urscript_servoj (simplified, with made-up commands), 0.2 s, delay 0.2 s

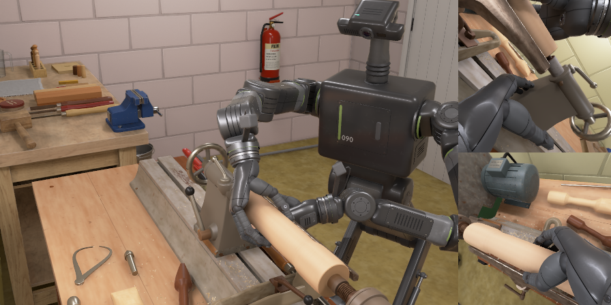R joints 107 -5 -98 26 -60 63 -110, 682 100 1070, -17 79 -59, 81 -22 -54, 47, tips 15 19 124, 21 84 125, 3 78 125, -13 71 121, -28 75 109. L joints 57 33 -57 105 -138 28 -64, 552 -38 1008, 7 -100 -7, -97 -8 22, 96, tips 15 12 123, 21 -106 124, 4 -110 124, -12 -108 121, -28 -104 102. Torso joints 246. Camera 1370 522 1548, -73 -57 -38, -62 79 0
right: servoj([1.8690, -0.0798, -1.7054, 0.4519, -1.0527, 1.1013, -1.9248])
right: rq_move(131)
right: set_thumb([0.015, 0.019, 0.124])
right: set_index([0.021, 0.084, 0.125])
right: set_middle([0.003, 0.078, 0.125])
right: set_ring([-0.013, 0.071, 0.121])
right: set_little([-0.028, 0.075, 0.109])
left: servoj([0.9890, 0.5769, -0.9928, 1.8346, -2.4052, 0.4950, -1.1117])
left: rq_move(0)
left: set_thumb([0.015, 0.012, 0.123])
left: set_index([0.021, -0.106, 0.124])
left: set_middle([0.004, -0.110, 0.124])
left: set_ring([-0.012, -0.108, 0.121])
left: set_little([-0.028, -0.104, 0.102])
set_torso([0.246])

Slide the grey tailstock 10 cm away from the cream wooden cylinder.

right: servoj([1.8706, -0.0656, -1.7030, 0.4722, -1.0507, 1.0950, -1.9222])
right: rq_move(170)
right: set_thumb([0.019, 0.060, 0.108])
right: set_index([0.021, 0.056, 0.120])
right: set_middle([0.004, 0.060, 0.120])
right: set_ring([-0.013, 0.069, 0.120])
left: servoj([0.9241, 0.4193, -0.9614, 1.8706, -2.5871, 0.6161, -1.0391])
left: rq_move(12)
left: set_middle([0.004, -0.104, 0.126])
left: set_ring([-0.013, -0.107, 0.122])
